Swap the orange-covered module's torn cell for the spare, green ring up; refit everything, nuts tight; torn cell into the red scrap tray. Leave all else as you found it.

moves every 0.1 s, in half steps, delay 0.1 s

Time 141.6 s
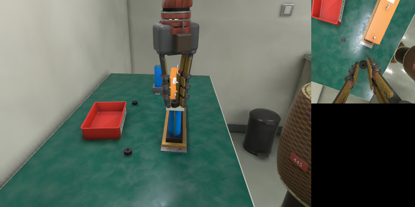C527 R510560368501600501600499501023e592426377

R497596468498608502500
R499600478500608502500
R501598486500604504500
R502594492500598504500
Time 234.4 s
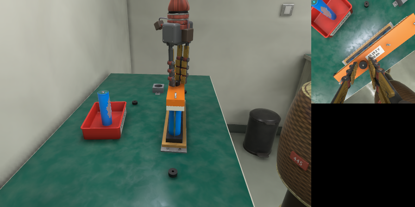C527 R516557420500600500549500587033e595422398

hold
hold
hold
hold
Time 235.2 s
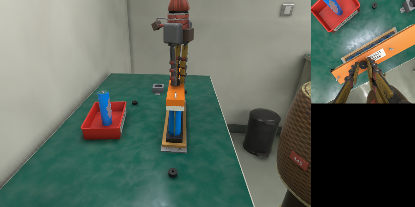C527 R516557420500600500579500561023e595422398

R502496498500612500500
R504496498502612500500
R504496498502610500500
R504496498500610500500
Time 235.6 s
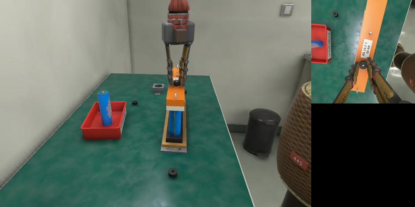C527 R516557420500600500600500492023e595422398

R502496498500612500500
R502496498500612500500
R502496498502610500500
R502496498502610500500
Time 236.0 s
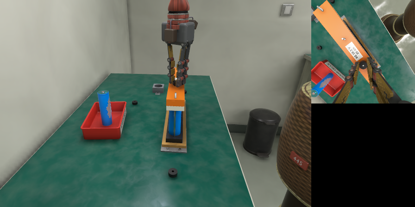C527 R516557420500600500561500421023e595422398

R502496498502612502500
R502496498500612502500
R502498498502610502500
R502496498502610502500
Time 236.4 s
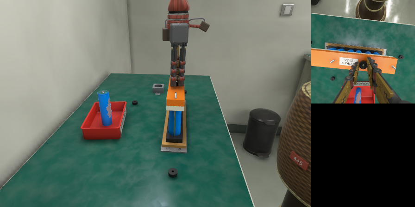C527 R516557420500600500472500404023e595422398

R502496498502612502500
R502496498502612500500
R502496498502612500500
R502496498502612500500
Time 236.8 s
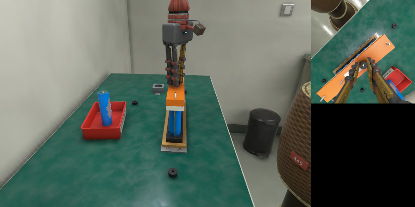C527 R516557420500600500415500448023e595422398

R502496498502610500500
R502496498502610500500
R502496498502612500500
R502496498502612500500
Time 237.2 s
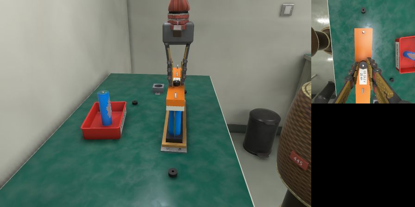C527 R516557420500600500408500539023e595423398

R502496498502610500500
R502496498502610502500
R502496498502612502500
R502496500502612502500
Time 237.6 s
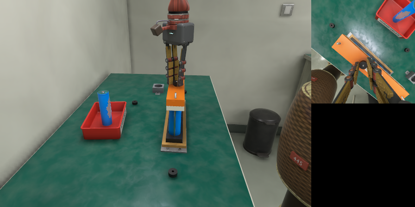C527 R516557420500600500467500594023e595423398

R502496500502604502511
R502496498502564500500
R502496498502522500500
hold
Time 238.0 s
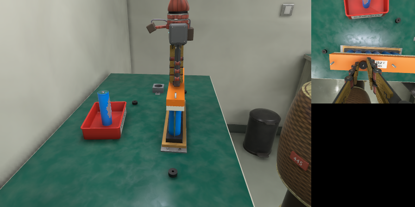C527 R516557420500600500505500600030e595423398

R504498498
Re490494502
hold
hold
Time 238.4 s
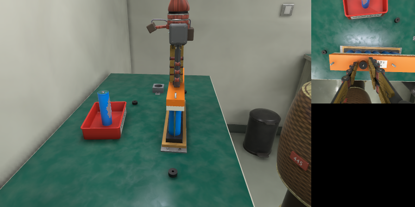C527 R516557420500600500505500600034e595422398

hold
hold
R504496498500454500500
R502496498498408500500
R502496498498390500500
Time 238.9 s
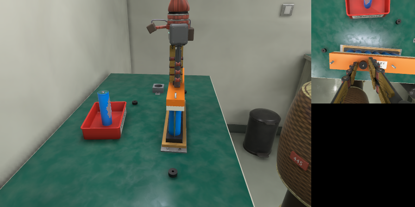C527 R516557420500600500482500598034e595422398

R502496500500390500500
R504496500500390500500
R504496498500390500500
R502496498498388500500
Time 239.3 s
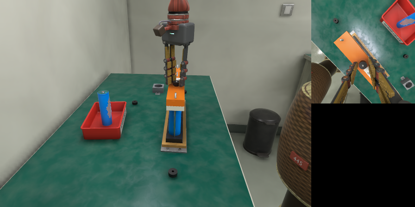C527 R516557420500600500415500553034e595422398

R502496498498388500500
R502496500500390500500
R504496498500390500500
R504496498500390500500
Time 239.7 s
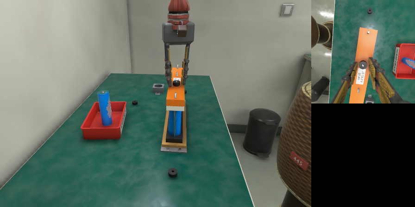C527 R516557420500600500404500472034e595422398

R502498498500390500500
R502498498500390500500
R502496498500388498500
R502496500500388498500
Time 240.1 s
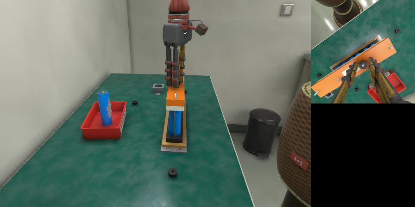C527 R516557420500600500466500406034e595422398

R502496500500390500480
R504496498498390500500
R504496498498396500500
R502498498500436500500
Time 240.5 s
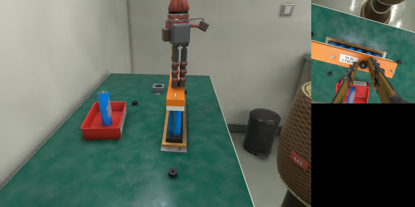C527 R516557420500600500537500407033e595422398

R502498498500478500500
R502496498
hold
hold
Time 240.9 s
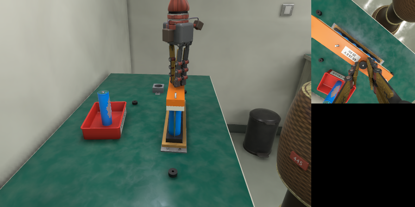C527 R516557420500600500554499416024e595422398

hold
R502496498502546502500
R502496498502592502500
R502496498502610500500
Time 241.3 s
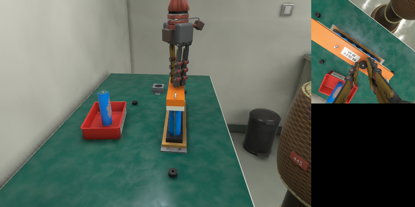C527 R516557420500600500523500403023e595422398

R502496498502610500500
R502496498502610500500
R502496498502612500500
R502496498502612500500
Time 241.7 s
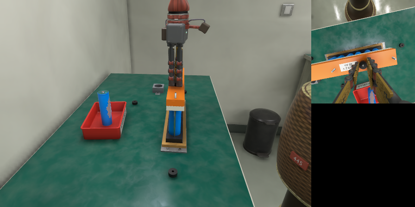C527 R516557420500600499452500412023e595422398

R502496498502610500500
R502496498502610500500
R502496498502612500500
R502496498502612500500
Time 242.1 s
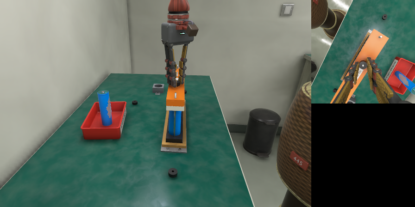C527 R516557420500600499403500476023e595422398

R502496498502612500500
R502496498502612500500
R502496498502614500500
R502496498500616502500
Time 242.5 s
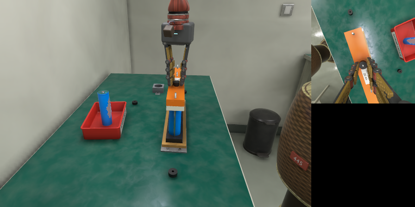C527 R516557420500600500422500563024e595423398

R504496500500608502500
R502496500500568502500
Re486498501
R502496500502506500500
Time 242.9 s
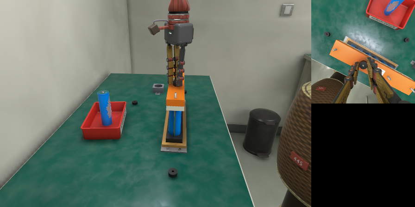C527 R516557420500600500463500593023e595422398

hold
hold
R504496500500534500500
R504496500500562500500
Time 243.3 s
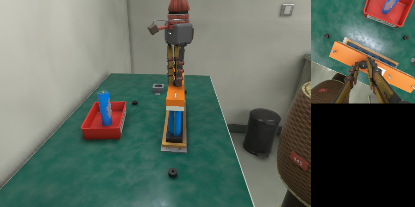C527 R516557420500600500472500596023e595422398

R504496500500548500500
hold
hold
hold
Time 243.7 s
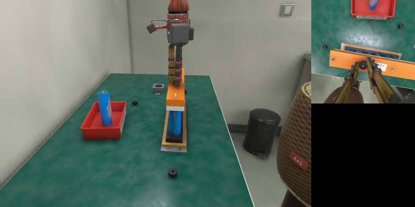C527 R516557420500600500491500600023e595422398

R506496498502504500518
hold
hold
R504496498500504498500
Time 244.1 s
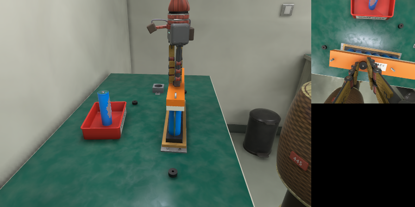C527 R516557420500600500492500600025e595422398

hold
hold
R502498498
hold
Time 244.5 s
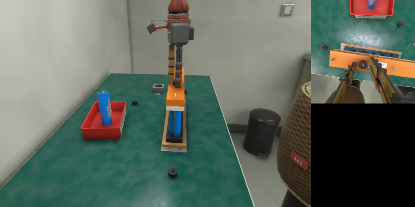C527 R516557420500600500493500600041e595422398

R504486498500498500506
R504468498
R501454484500480502500
R498450460500448500500
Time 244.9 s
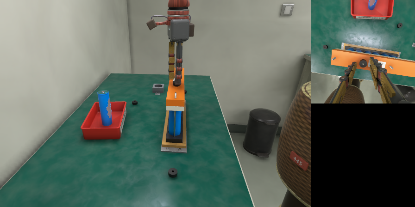C527 R516551418500600500481500598048e598420397

R495456432500420500500
R490470407500402500500
R491484393500394498500
R491492391500392498500
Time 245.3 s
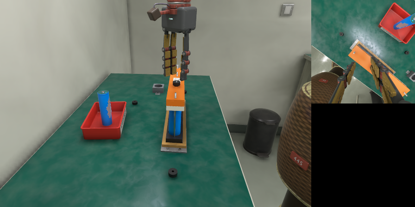C527 R513545397500600501420499560047e600418389

R491500393498390500500
R491510393496390500500
R492530400498392498500
R492552410498392498500
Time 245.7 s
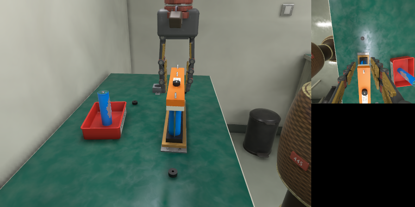C527 R511550375500600501402501482047e597419381

R493574426496392500500
R495588444496392500500
R498596460498392500500
R501600472498392500500
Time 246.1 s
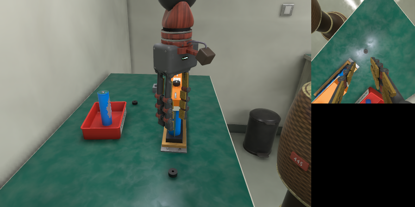C527 R509570363501600501446501416047e586427374

R503598484498400500500
R502588494498412500500
R502570498498428502500
R502552500498446502500
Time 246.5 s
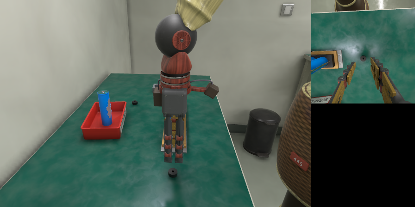C527 R509587360500600501505501400047e577437371

R502532502498466502500
R504514504498484500500
hold
hold
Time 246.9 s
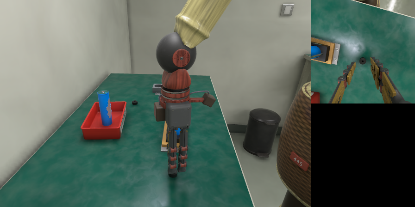C527 R509591361501600500517500401047e574440371

hold
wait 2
R500498504
hold
hold
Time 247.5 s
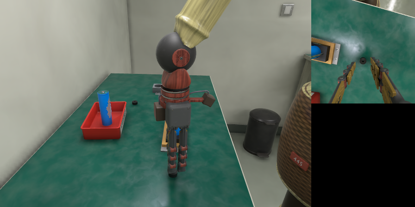C527 R509591361500600500516500401047e574440371

hold
R502510500500500502494
R502526500
R502534502
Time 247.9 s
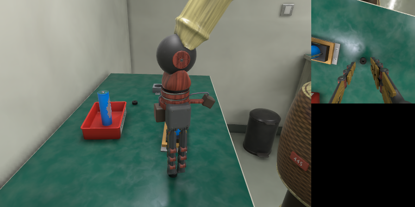C527 R509595361500600500516500401047e573442371

R500532502
R502524502500500500500
R504516502
R504506500
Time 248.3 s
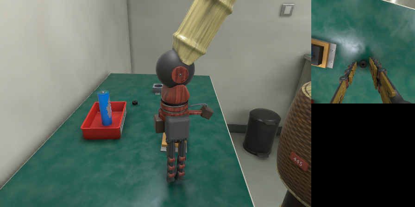C527 R509600361500600500516500401041e570446371

hold
R502498502
hold
hold
hold
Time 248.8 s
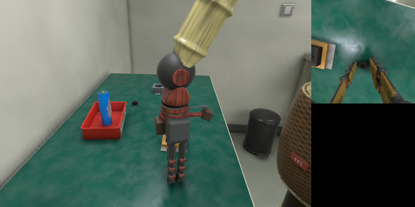C527 R509601361500600500516500401041e570446370

R502496500500500500473
R502498500
hold
hold
hold
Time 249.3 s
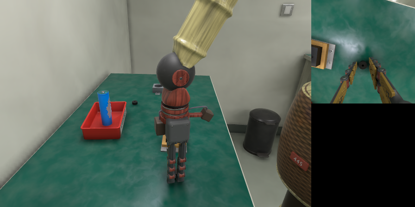C527 R509601361500600500516500401031e569446370

hold
hold
hold
R502478502500498500500
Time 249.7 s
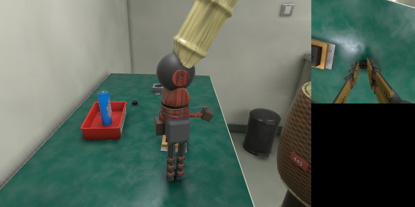C527 R509601361500600500516500401023e569446370

R502456502500488500500
R502434504500462500500
R504422504500434500500
R500406506500412500500
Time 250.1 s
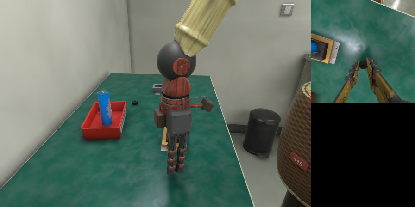C527 R509589361499600500543500410023e576438372

R502398510500398498500
R501394518500392498500
R503394524500392498500
R502394534500392498500
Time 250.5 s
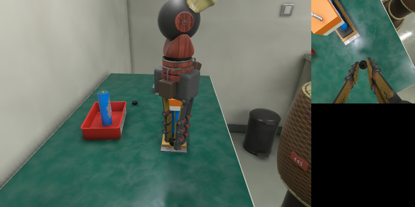C527 R510569364499600500590501457023e588427375

R504398544500390498500
R507412558500392498500
R509428572502396498500
R510452587502398498500
